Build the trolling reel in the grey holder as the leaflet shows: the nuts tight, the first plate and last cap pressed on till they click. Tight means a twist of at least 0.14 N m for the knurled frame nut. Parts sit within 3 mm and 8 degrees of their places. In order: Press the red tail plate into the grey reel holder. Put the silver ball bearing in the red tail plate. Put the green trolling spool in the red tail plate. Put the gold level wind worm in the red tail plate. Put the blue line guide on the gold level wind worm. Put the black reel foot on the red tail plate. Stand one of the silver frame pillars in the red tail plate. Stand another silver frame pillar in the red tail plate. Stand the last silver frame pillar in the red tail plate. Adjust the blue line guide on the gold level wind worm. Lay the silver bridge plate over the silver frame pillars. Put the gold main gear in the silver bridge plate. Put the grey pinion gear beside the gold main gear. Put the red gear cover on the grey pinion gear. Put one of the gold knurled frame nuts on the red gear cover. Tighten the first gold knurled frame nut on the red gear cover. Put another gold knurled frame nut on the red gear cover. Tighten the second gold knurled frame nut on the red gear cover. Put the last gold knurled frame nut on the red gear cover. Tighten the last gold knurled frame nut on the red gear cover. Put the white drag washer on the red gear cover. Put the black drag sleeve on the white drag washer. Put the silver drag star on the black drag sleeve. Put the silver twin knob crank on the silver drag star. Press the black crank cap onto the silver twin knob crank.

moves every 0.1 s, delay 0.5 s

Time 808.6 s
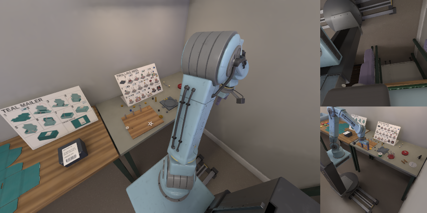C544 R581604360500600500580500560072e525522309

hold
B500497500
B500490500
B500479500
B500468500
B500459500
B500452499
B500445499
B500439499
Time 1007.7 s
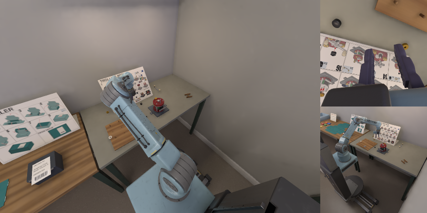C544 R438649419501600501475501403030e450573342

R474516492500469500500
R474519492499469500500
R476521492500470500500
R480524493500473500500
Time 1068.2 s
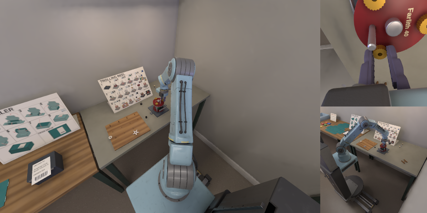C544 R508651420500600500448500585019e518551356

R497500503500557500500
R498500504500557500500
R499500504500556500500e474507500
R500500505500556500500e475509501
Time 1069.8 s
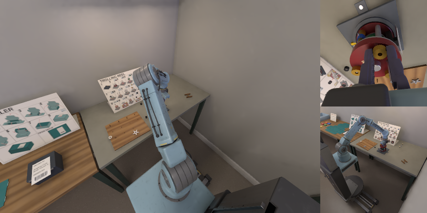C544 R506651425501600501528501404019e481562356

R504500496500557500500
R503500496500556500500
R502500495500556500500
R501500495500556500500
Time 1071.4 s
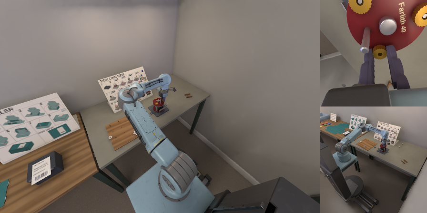C544 R508651420500600501449500586019e456593358

R500500500500497500500
R502500500500485500500
R504500500500471500500
R505500502500458500500
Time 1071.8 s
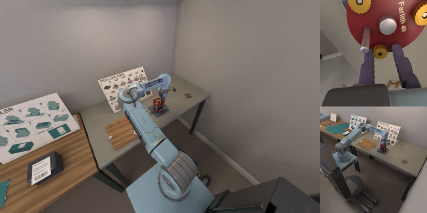C544 R508650420500600500449500586026e455593357

R504500504500448500500
R502500505500444500500
R501500506500444500500
R500500506500442500500
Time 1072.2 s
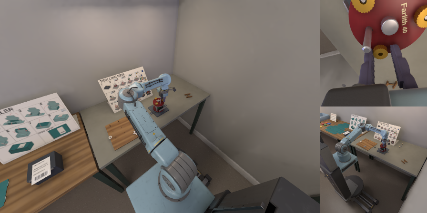C544 R508650420500600500437500578025e457590357

R499500506500443500500e517481501
R497500505500443500500
R496500505500444500500
R495499504500443500500
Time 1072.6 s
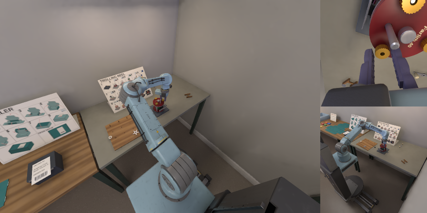C544 R510651422501600500401501512025e464579358

R495499503500443500500
R494500502499443500500
R494500500499444500500
R494500499500444500500
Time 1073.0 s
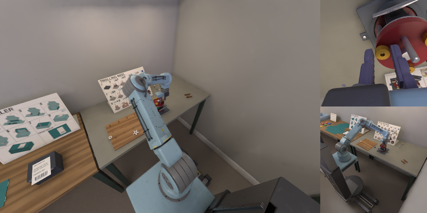C544 R509651424501600501426501433025e472571358

R494500497500443500500
R495500496500443500500
R496500496500444500500
R497500495500445500500e516490498
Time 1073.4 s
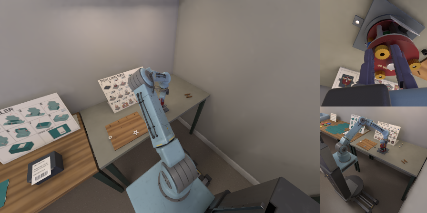C544 R507651426501600500502500400025e480564357

R498500494500444500500
R499500494500443500500
R501499494500444500500
R501500494500444500500
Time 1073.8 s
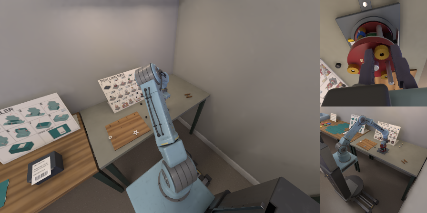C544 R504651424501600501577500436025e489557356

R502500494500444500500
R504500495500443500500
R505499497500443500500
R506500498500443500500
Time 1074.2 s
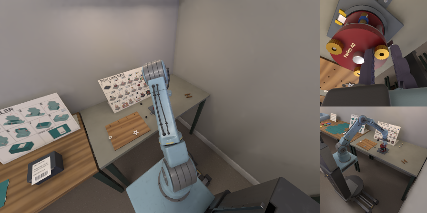C544 R504651422500600501599500515025e497553355

R506501498500444500500
R506500500500444500500
R506500501500443500500
R506500503500443500500
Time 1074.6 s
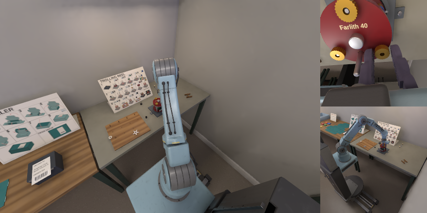C544 R505651420500600501554499584025e508551355

R505500503500445500500
R503500504500452500500
R501500504500464500500
R500500503500480500500
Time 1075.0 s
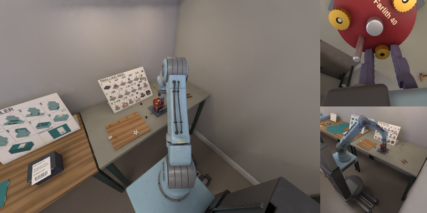C544 R507651420501600501472500596025e518551356

R500500501500493500500
hold
hold
R500500500500500501489
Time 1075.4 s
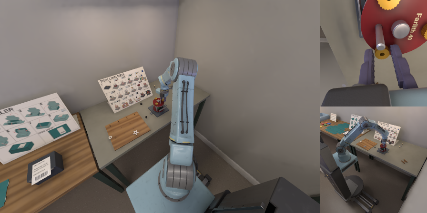C544 R509651421501600501414500551025e525553357

hold
hold
hold
hold
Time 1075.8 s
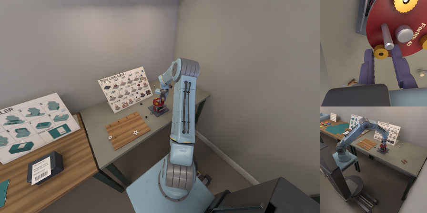C544 R509651421501600501409501541025e525553357

R502500499500501499492
hold
hold
R501500499499508500500
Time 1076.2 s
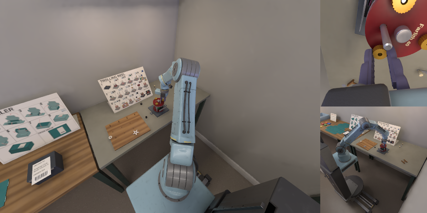C544 R509651421500600501408500540019e526553357

R500500498499521500500
R499500498500535500500e483496498
R498501497500548500500
R497501497500555499500
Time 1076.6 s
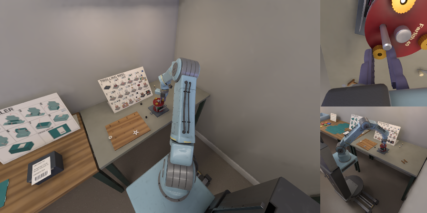C544 R508651421500600501409500541018e526553357

R496501498500557500500
R496501499500558500500
R496501500499556500500
R496501501499557500500
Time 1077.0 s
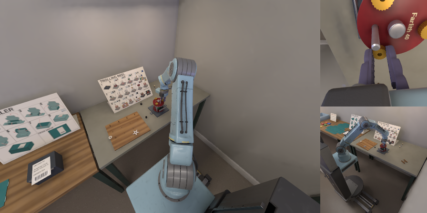C544 R508651421500600501438499579018e520552356

R496501502500557500500
R497501502500556499500
R498501503499556500500
R498501504499556500500
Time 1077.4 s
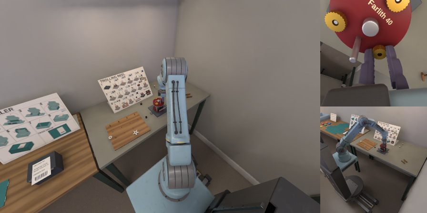C544 R506651420500600501518499598018e511551355

R499501504499557500500
R500501504500556500500
R501501504500557500500
R502501504499557500500
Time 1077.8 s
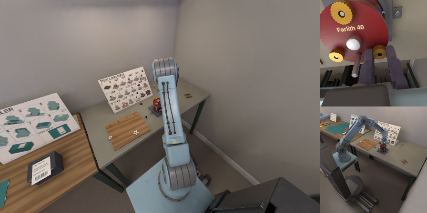C544 R505651421500600501586499551018e501552355

R503501504499555500500e477513502
R504501503500557500500
R504501502500556500500
R505501502500556500500
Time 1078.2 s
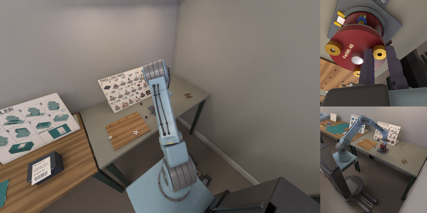C544 R504651423500600501595500469018e492556356

R505501501500556500500
R505501500500556500500
R505501499500558500500
R505501498499558500500
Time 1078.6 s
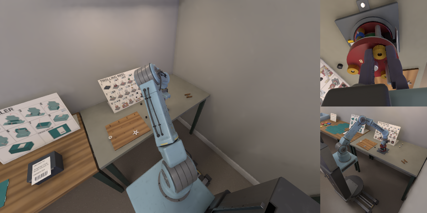C544 R506651425500600501540501408018e483561356

R504501497499557500500e478522501
R504501497500556499500
R503501496500556499500
R502501496500557500500
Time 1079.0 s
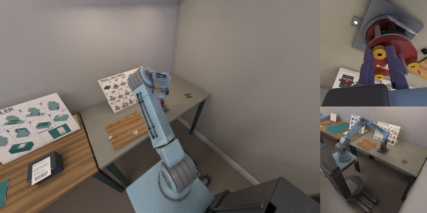C544 R508651425500600501458501409018e475567357

R501501495500557500500
R500501496500557499500
R499501496500557499500
R499501496500552500500
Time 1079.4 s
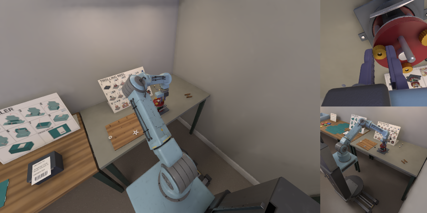C544 R509651423500600501404500472018e466576357

R499501497500543500500
R499501498500529499500
R500501499500513499500
hold
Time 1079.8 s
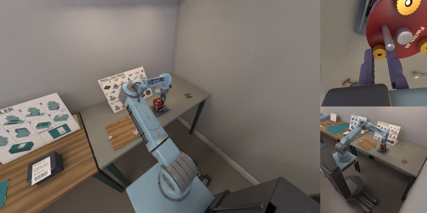C544 R508651421500600501415500553018e459586357

hold
R501501500499500500510
R501501500499500500507
hold
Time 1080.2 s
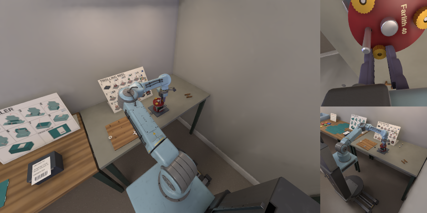C544 R508651421501600501446499584018e456592357

hold
R500499500500498500500
R502499499500486500500e501496499
R504500500500471500500
R504500502500457500500
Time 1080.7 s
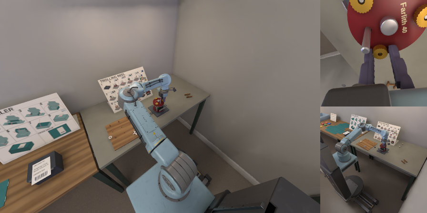C544 R508651420500600500446500584025e456592358

R503500504500449500500
R502500505500444500500
R501500506500443500500
R500499506500443501500
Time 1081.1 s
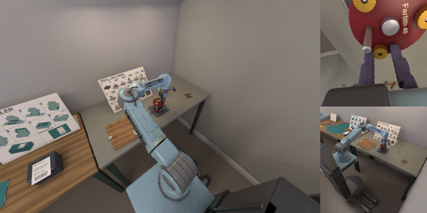C544 R508651420501600500434500575025e457589358

R498499506500444501500
R497500506500442500500
R496500505500442500500e517484500
R495500504500443500500
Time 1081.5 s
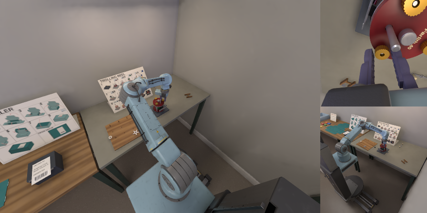C544 R510651422501600500400501508025e464579358

R495500503500443500500
R495500501500444500500
R494500500500443500500
R493500498500444500500
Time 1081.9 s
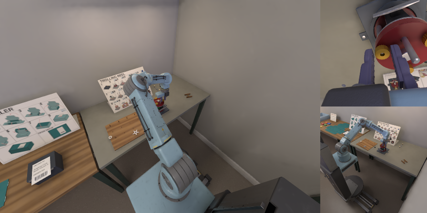C544 R509651425501600500428501431025e472570358

R494499497500443500500
R495499496500443500500
R496500496500443500500
R497500495500444500500
